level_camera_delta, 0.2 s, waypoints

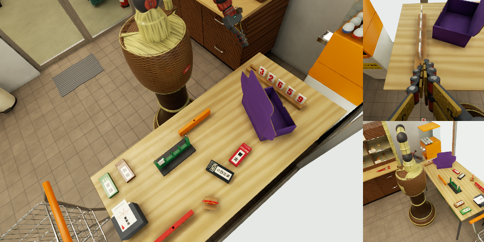R 238 859 914, 46 70 -54, -77 1 -64, 0. Base. Camera 1870, -13 88 46, 99 14 0

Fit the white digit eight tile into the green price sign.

R500500500 B500500549
